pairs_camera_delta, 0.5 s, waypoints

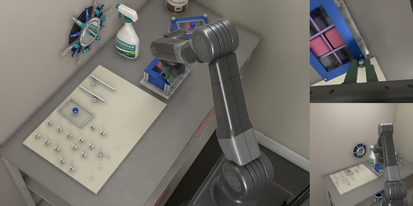R 60 -100 1668, -8 55 83, 57 71 -41, 16. Base. Camera 1445, 8 -55 -83

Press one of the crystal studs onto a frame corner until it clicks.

position x=-1 y=+5 z=+7 rotation rx=+0.0 ry=+0.1 rz=+0.0 grip=-16
